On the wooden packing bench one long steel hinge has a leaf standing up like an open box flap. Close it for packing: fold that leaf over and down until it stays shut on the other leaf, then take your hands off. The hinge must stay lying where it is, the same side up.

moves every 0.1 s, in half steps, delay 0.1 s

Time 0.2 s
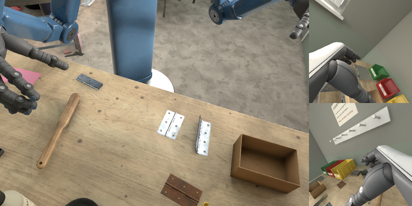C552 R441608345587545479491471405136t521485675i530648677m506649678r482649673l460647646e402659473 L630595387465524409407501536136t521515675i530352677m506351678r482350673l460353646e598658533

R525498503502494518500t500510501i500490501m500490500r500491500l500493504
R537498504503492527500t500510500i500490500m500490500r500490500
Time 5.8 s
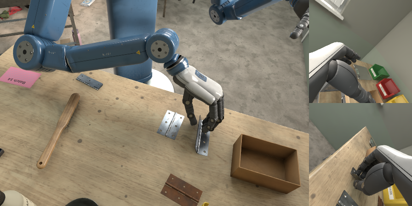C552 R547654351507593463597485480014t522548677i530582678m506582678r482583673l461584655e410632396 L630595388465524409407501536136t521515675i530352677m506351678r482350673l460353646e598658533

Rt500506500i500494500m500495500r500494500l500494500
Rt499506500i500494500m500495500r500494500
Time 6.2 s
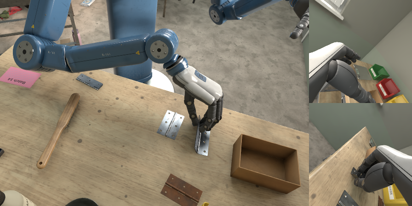C552 R547654351507593463597485480001t521554677i530576679m506576678r482575673l461577655e410632396 L630595388465524409407501536136t521515675i530352677m506351678r482350673l460353646e598658533

R500498500500500503500t501507498i500495498m500499499r500496500l500496500
R503498500503500509500t501512496i500493497m500498499
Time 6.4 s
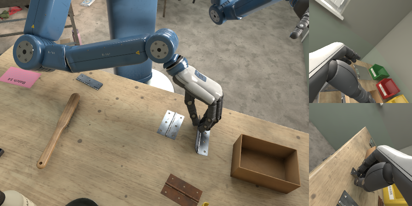C552 R547654351507593463597485480000t521554677i530576678m506575678r482573673l461577655e410632396 L630595388465524409407501536136t521515675i530352677m506351678r482350673l460353646e598658534

R508496499505500518500t502516495i499491497m500497499
R514496498506502526500r500498499
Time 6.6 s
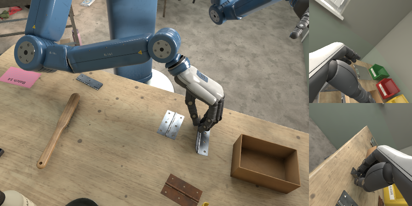C552 R547654351503594465597489480000t522556677i530576678m506575678r482571673l461574655e411632395 L630595388465524409407501536136t521515675i530352677m506351678r482350673l460353646e598658533

R516496499506502533500t501515495i499490497m500497499r500497499
R517496497508500535500
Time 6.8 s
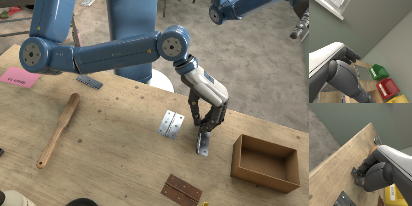C552 R548654351493594467598499479000t522556677i530575678m506574677r482571673l461573655e417630391 L630595388465524409407501536136t521515675i530352677m506351678r482350673l460353646e598658533

R517498497509500536500
R517498497509500536500m500497498
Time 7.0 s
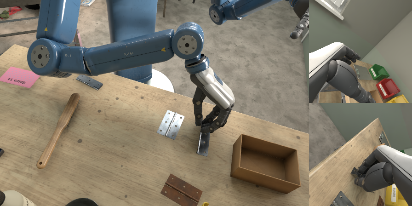C552 R550654351482593469597512479000t521556677i530575679m506574678r482570673l461573655e426628386 L630595387465524409407501536136t521515675i530352677m506351678r482350673l460353646e598658533

R516500499509500536500
R516502499508500535500
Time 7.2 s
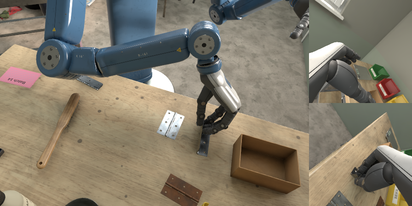C552 R551654350470591472595525480000t521556677i530575679m506574677r482570673l461573655e435625382 L630595388465524409407501536136t521515675i530352677m506351678r482350673l460353646e598658533

R516502499508500535500
R513502499507500529500
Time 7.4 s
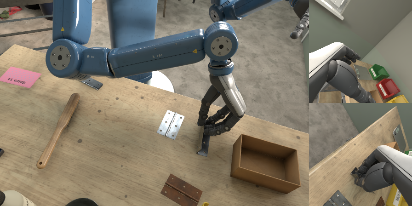C552 R552654350458587475591538481000t521556677i530574678m505574677r482570673l461573655e444622380 L630595388465524409407501536136t521515675i530352677m506351678r482350673l460353646e598658533

R510502500504500522500t501511496i499494497m500498499r501499499
R504500501501500513500t500504499i500498499m500499500r500499500
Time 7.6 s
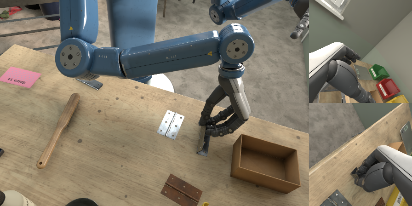C552 R553654350450583477586547482000t521556677i530574678m505574677r482570673l461573655e451619378 L630595388465524409407501536136t521515675i530352677m506351678r482350673l460353646e598658533

Rt500499500i500501500m500501500r500501500
Rl500501500
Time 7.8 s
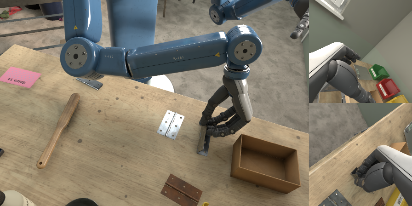C552 R553654350446581477584551482000t521555677i530575678m505574677r482570673l461573655e455617377 L630595388465524409407501536136t521515675i530352677m506351678r482350673l460353646e598658534

Ri500501500m500501500r500502500l500502500
Rt500499500i500502500m500501500r500502500l500502500
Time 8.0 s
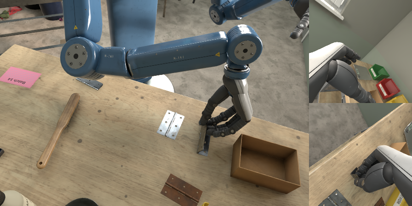C552 R553654350446581477584551482000t521554677i530575678m505575677r482571673l461574655e456617377 L630595388465524409407501536136t521515675i530352677m506351678r482350673l460353646e598658534

Rt500497500i500504500m500503500r500503500l500504500
Ri500505501m500503500r500503500
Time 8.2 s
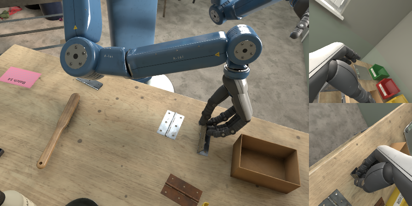C552 R553654350446581477584551482001t521553677i530576678m505575677r482572673l461575655e455617377 L630595388465524409407501536136t521515675i530352677m506351678r482350673l460353646e598658534

Rt500499500
Rt500501500i500504501
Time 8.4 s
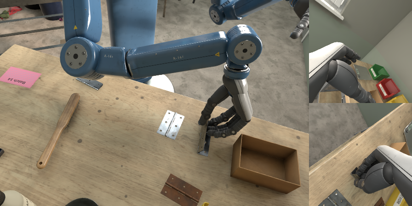C552 R553654350446581477584551482005t521551677i530577678m505578677r482574673l461578655e455617377 L630595388465524409407501536136t521515675i530352677m506351678r482350673l460353646e598658534

R497498500501500498500i500505501
R500490500500500493500
R503480500496500485500
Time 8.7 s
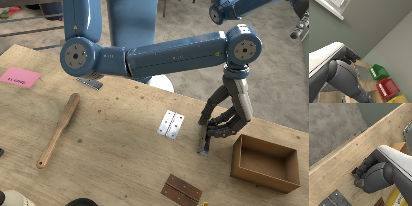C552 R553654350447581477584550482005t521552677i529578678m505578677r482575673l461578655e455617377 L630595388465524409407501536136t521515675i530352677m506351678r482350673l460353646e598658534

R503474500494500477500m500501500
R500474500493500471500t500503500i500497500m500499501r500499500l500499500
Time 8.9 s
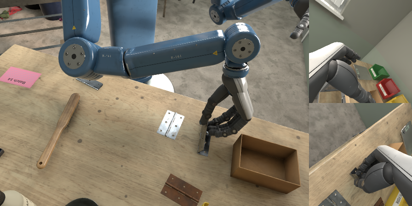C552 R554652350450584476587546482006t521552677i530582679m505578677r482575673l461578655e454618377 L630595388465524409407501537136t521515675i530352677m506351678r482350673l460353646e598658534

R493482495495502465500t500507500i500493500m500496501
R489490492497502462500i500492499
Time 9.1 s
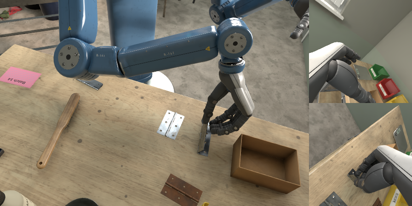C552 R555650350459588474591537481006t521553677i530581679m505578678r482574673l461578655e449619378 L630595388465524409407501537136t521515675i530352677m506351678r482350673l460353646e598658534

R487504491497500462500t500504499i500496499m500499500
R490512493496500461500t500507497i500496498m500499499r500497500l500496500
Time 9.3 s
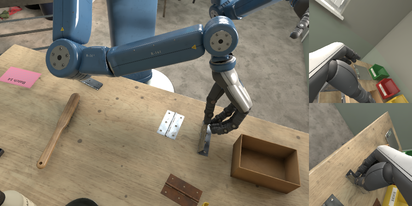C552 R555649349471592474595524480000t521557677i530576679m505575678r482574673l461577655e441622380 L630595388465523409407501537136t521515675i530352677m506351678r482350673l460353646e598658534

R493520495495500462500
R497522498495500462500t500504499i500496499
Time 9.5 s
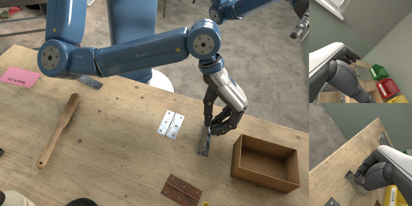C552 R555650348484595472597510480000t521560676i530576678m505575678r482573673l461576655e433626384 L630595388465524409407501537136t521515675i530352677m506351678r482350673l460353646e598658534

R498520499494500464500t500500501i500499500r500501500l500502500
R500514500494500467500t500497501i500501500m500501501r500503500l500504500
